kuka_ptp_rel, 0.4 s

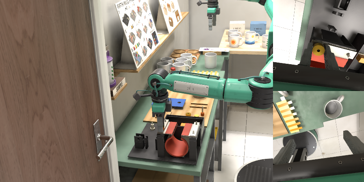R joints 136 64 -119 104 112 -98 37, 517 -396 307, 0 0 -100, 0 -100 0, 110. L joints 88 84 -83 83 89 -94 10, 506 670 144, 0 0 -100, 19 -98 0, 26. Torso joints 565. Base. Camera 69 1851 849, 38 -84 -39, -92 -38 -7

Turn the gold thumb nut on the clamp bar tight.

R: PTP_REL {A1 0.26, A2 -0.08, A3 -0.31, A4 -0.05, A5 0.11, A6 0.08, A7 -0.08}
L: PTP_REL {A1 2.38, A2 -0.09, A3 -2.63, A4 -0.06, A5 0.30, A6 0.09, A7 -47.81}
L: GRIP(19.9)
